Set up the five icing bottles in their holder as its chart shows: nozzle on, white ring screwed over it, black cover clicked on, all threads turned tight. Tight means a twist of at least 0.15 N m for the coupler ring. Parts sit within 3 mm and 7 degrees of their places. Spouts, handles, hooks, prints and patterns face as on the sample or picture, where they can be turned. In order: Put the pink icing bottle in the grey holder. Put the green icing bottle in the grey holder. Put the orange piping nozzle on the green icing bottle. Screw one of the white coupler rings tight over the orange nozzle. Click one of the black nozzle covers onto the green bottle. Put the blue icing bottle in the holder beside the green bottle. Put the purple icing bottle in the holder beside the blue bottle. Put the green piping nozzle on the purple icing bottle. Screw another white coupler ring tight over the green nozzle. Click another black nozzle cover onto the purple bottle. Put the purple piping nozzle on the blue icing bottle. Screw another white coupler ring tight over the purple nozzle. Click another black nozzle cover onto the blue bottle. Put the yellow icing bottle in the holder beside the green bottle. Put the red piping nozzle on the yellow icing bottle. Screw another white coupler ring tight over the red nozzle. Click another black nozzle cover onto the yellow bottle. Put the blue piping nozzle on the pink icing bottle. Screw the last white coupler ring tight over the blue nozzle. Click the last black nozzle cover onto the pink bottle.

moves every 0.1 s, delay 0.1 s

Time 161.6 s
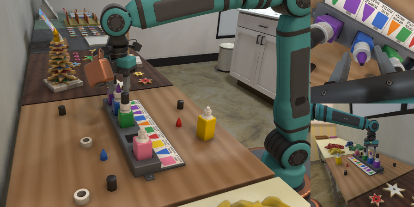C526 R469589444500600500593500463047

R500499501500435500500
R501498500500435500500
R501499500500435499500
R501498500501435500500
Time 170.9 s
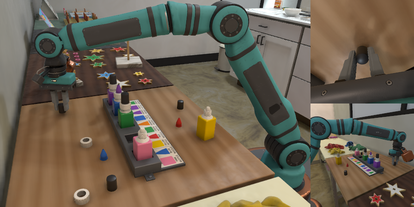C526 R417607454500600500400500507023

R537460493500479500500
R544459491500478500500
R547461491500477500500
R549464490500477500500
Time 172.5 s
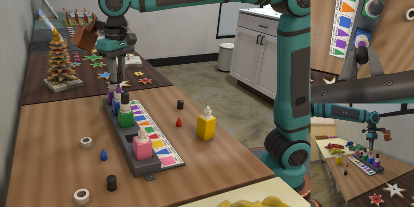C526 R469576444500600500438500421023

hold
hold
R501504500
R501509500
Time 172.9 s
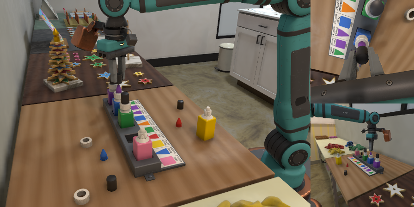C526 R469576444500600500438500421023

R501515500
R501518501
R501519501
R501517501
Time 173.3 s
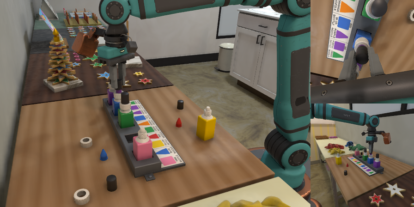C526 R469582444500600500438500421023

R501513500
R501512500
hold
hold
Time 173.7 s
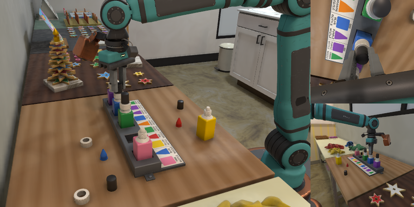C526 R469584444499600500438500421023

R501506500
R501501500
R501496500
R501491500
R501488500
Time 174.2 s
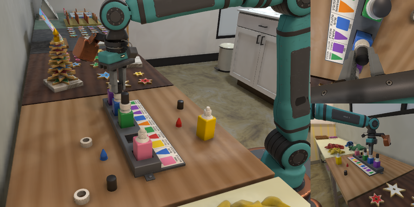C526 R469585444500600500438500421023

R501488500
R501492500
hold
hold
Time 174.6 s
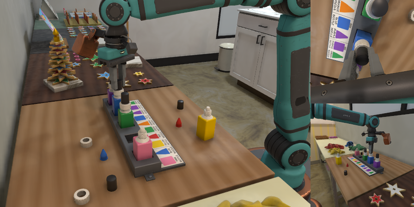C526 R469582444500600500438500421023

hold
R501502500
R501506500
R501507500
R501506500
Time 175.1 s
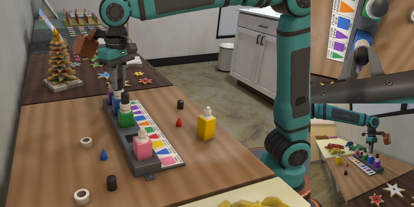C526 R469583444500600500438500421023

R501503500
R501501500500500500517
hold
hold
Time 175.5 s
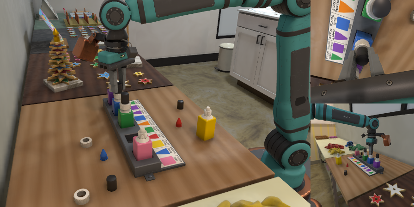C526 R469585444500600500438500421024

hold
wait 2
R505496499499495500500
R510493497499489500500
R522491493500483500500
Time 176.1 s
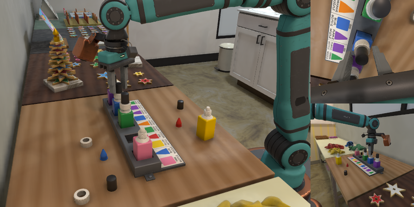C526 R469584444500600500439500420040

R534490489500479500519
R547491485500477500500
R555492482500477500500
R559494480500478500500
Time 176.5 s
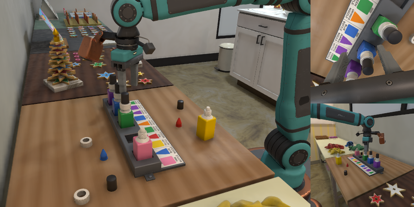C526 R480581441500600500461500408059

R560495479500477500500
R560496480500477500500
R561497480499477500500
R561499480499477500500
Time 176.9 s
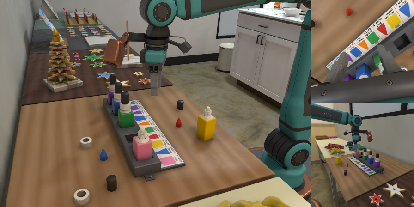C526 R502580433500600501489501401059

R560501480499477499500
R556502481500478499500
R550504483500478499500
R541505486500478500500
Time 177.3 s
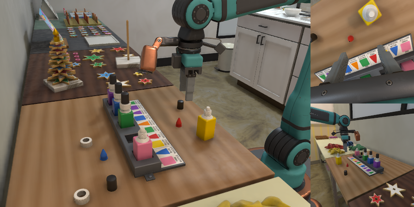C526 R523580426500600500519500402059

R532507489499478500500
R521507493499480499500
R513507496499484499500
R505504498500490500500
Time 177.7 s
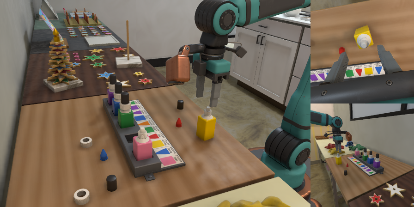C526 R536583422500600500545500411059

R503501500500496500500
hold
R501499501
hold
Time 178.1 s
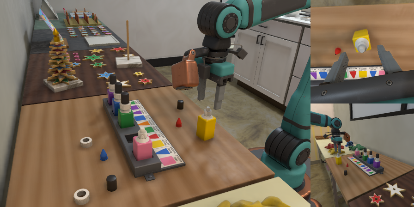C526 R537584422500600500553500415059

R500500500
R501504500
R501510500
R501520500
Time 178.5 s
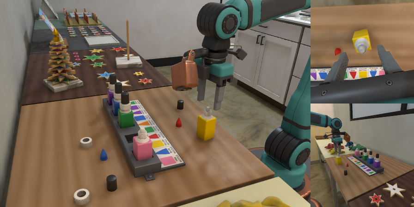C526 R537585421500600500553500415059

R500529501
R500531501
R501528501
R501519500
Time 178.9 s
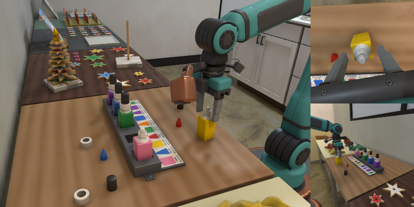C526 R537595422500600500553500415059

R501513500
hold
hold
hold
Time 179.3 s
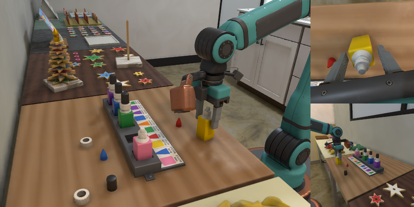C526 R537600422500600500553500415059

R501499500500500500478
hold
hold
hold
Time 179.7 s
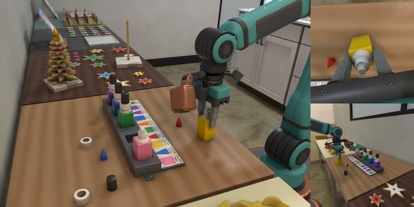C526 R537600421500600500553500415040

hold
R500499501500500500496
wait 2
R501499500
hold
R500497500
R496494499500501500500
R488490497500502500500
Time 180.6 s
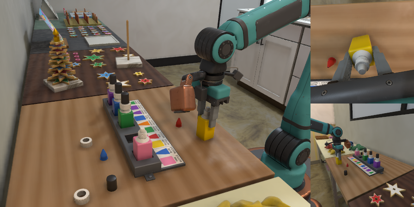C526 R537600421501600500553500415039

R478486494500503500500
R466482491500503500500
R455481488500504500500
R447482486500504501500
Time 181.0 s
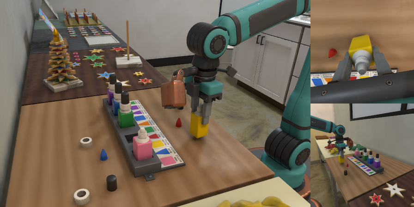C526 R530596419501600500550500413039

R444484485500505501500
R444485485500505501500
R444487486500505500500
R446490486500505500500
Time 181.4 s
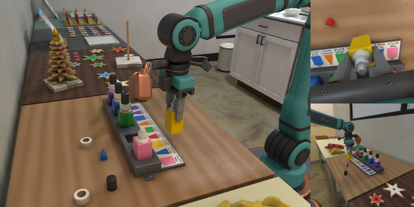C526 R510590414500600500545500411039

R450493487500505500500
R458496489500505501500
R465499492500504501500
R476502494499503501500
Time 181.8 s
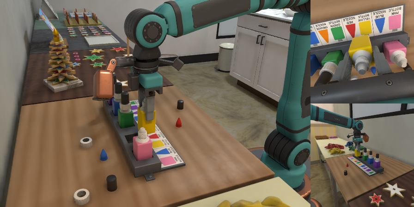C526 R491588408501600500539500408039

R486504497499502500500
R494503499
R498502500500501500500
R500500501
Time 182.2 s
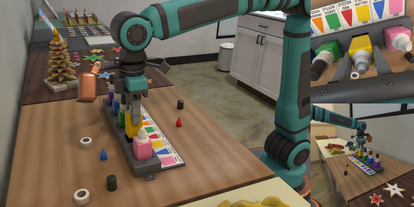C526 R484589406501600500536499407039

hold
hold
hold
hold
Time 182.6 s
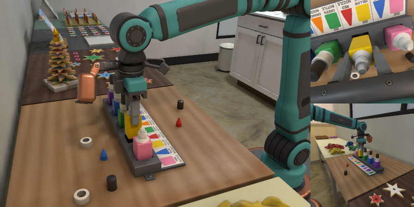C526 R483590407501600500535500407039

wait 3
R501504502
R501509502
R501515502
R501516501
R501514500
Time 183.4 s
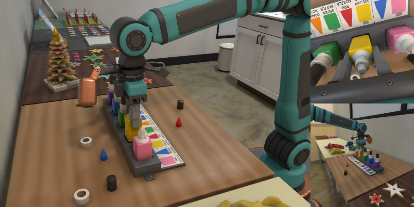C526 R483593407501600500535500407039

R501511501
R501506501
R500502501500500501517
hold
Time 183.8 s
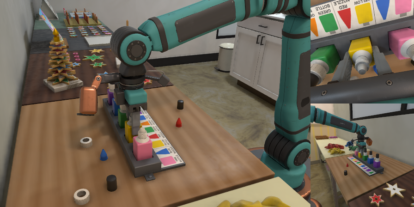C526 R484598407501600500535500407039

hold
hold
R501499501
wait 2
R501495501
R501491501
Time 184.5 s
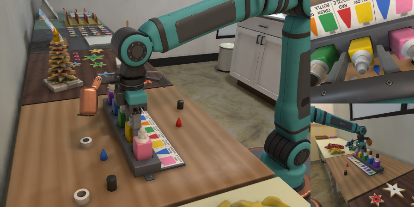C526 R483598407500600500535500407056

R501483501
R501479501
R503479503500495500500
R508484506500490500500
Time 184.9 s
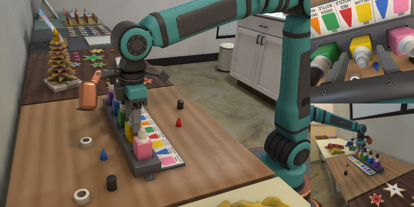C526 R483594407500600500535500407056

R515491512500483500500
R523497519500480500479
R530503526500477500500
R536506531500477500500
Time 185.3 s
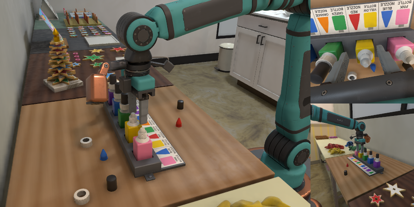C526 R488590411500600500552500414053

R539509533500477500500
R540511534500478500500
R539512533500477499500
R537513532500477499500
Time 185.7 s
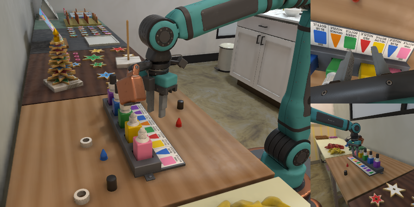C526 R501593422500600500574500433035

R533512529500477500500
R529512524500477500500
R523510519500478500500
R517510515501478500500
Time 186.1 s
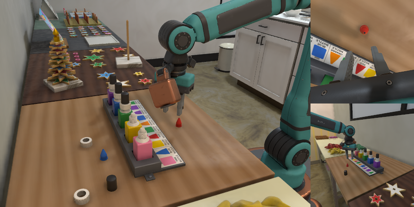C526 R513598433500600500591500458035

R512507510501481500500
R507505506500484500500
R503503502500491499500
R501501501500496500500
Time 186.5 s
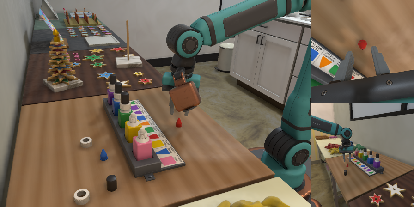C526 R518602437500600500598500483035

R501499500
hold
hold
R500504500
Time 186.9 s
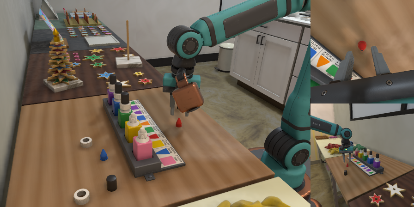C526 R518602437500600500599500486035

R500510500
R500517500
R501521500
R501519500
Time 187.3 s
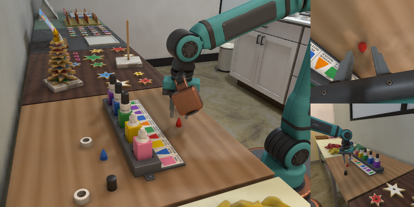C526 R518605437500600500599500486035

R501513500
R501505501
hold
hold
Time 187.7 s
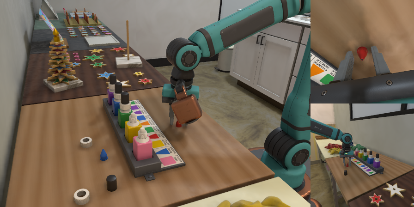C526 R518611437500600500599500486035

R501499500500500500480
hold
hold
hold
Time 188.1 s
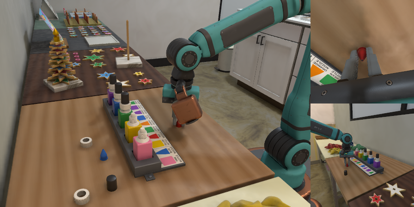C526 R518611437500600500599500486017

hold
R501499500500500500497
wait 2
R499494500500499500500
R497488498500498500500
R492479493500497500500
R486471487500496500500
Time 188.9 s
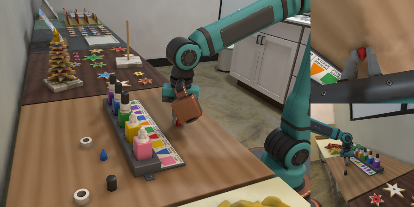C526 R518609437500600500599500488017

R477463480500495500500
R470459474500494500500
R465459470500494500500
R463461468500493500500
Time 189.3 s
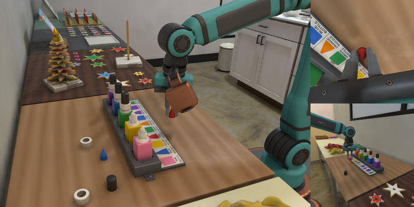C526 R510598431500600501600500493017

R462464467499493500500
R462466467499492500500
R463472468500493500500
R466479470500493500500
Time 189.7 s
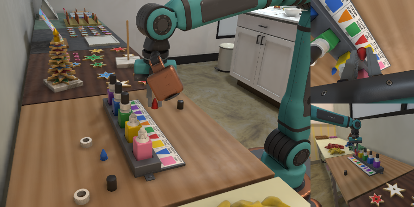C526 R496584418500600500600500502017

R472489475500494500500
R479497481500495501500
R487504489500497501500
R494506495499498501500
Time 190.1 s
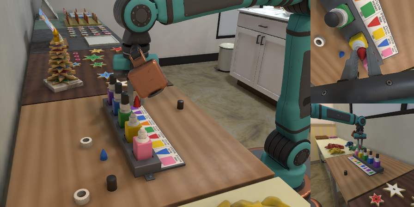C526 R485579408501600501599499510017

R498505499499499500500
hold
hold
hold
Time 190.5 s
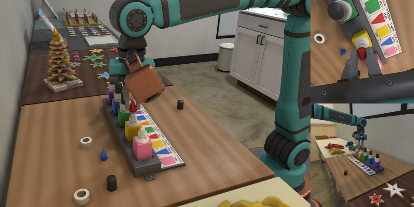C526 R484581407500600500599500512017

R501502502
R501505502
R501508502
R501508501
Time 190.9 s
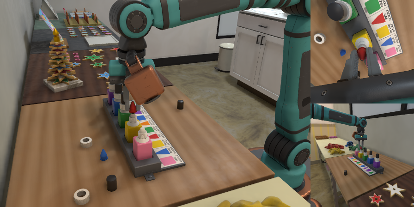C526 R484582407500600500599500512017

R501507501
R501505501
R501503501
R501501501500500500517
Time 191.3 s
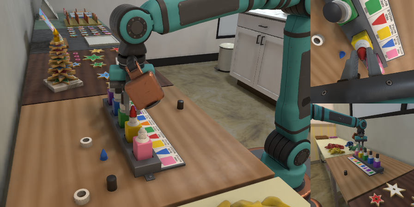C526 R484585407500600500599500512017

hold
hold
hold
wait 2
R501493501500498500500
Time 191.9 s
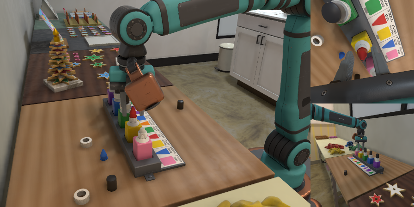C526 R484586407500600500599500512034

R500487501500497500500
R498476501500496500500
R493471501500495500500
R485474502500493500500
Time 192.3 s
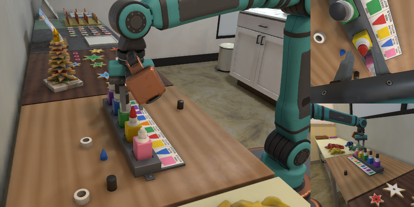C526 R483581407500600500599500516034

R475485502500491500514
R464502503500490500500
R456517503500489500500
R453530503500489500500
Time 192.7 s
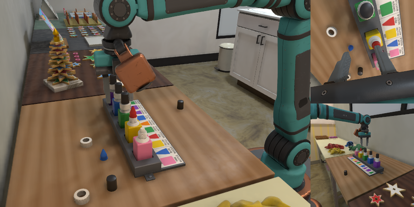C526 R473577408501600500596499527048

R454537503500489501500
R460539503500489501500
R465538503500490501500
R474533503500491500500
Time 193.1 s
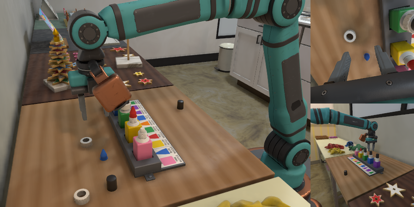C526 R456591408500600500591500540048

R481528502500493500500
R490520501500495501500
R495513501500496501500
R499506501
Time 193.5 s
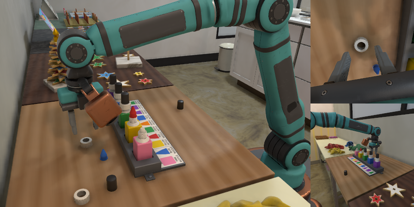C526 R449601408500600500588500548048

hold
hold
hold
R501503501
R500509501
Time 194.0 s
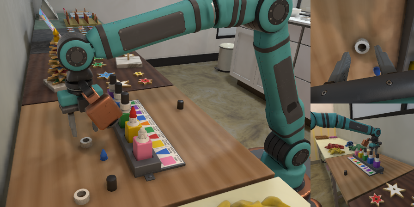C526 R449602409500600500587500550048

R500518501
R501522500
R501519501
R501512500
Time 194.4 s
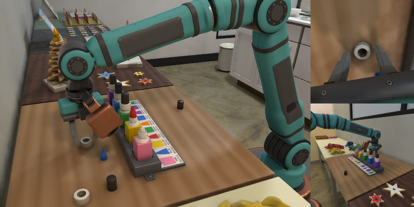C526 R449609409500600500587500549048

R501505501
hold
hold
R501499501500500500474
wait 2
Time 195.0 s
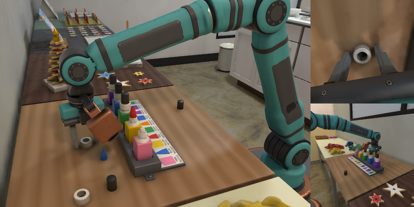C526 R449612409500600501587500549048

hold
hold
hold
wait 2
R500494501500496500500
